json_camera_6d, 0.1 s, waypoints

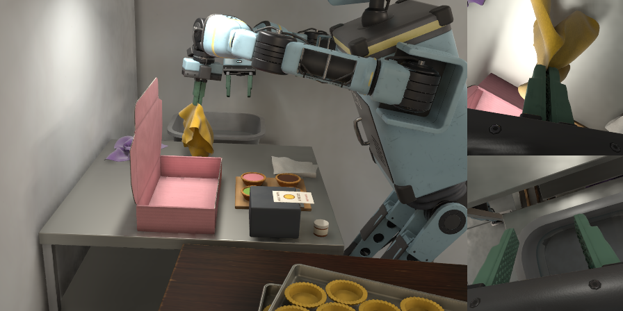R 18 -215 1827, -4 99 -16, -99 -3 10, 60. L -108 -162 1577, -17 94 31, 95 7 31, 2. Base. Camera 580, 3 -94 -35
{"right": {"position": [0.018, -0.215, 1.827], "rotation": [-0.094, -0.165, -0.982, -0.995, -0.028, 0.100], "gripper": 0.060}, "left": {"position": [-0.108, -0.162, 1.577], "rotation": [-0.273, -0.341, 0.899, 0.947, 0.067, 0.313], "gripper": 0.002}, "base": [0.000, 0.000, 0.000]}

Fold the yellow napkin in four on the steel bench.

{"right": {"position": [0.018, -0.214, 1.827], "rotation": [-0.094, -0.163, -0.982, -0.995, -0.028, 0.100], "gripper": 0.060}, "left": {"position": [-0.086, -0.136, 1.596], "rotation": [-0.274, -0.341, 0.899, 0.947, 0.065, 0.313], "gripper": 0.000}, "base": [0.000, 0.000, 0.000]}
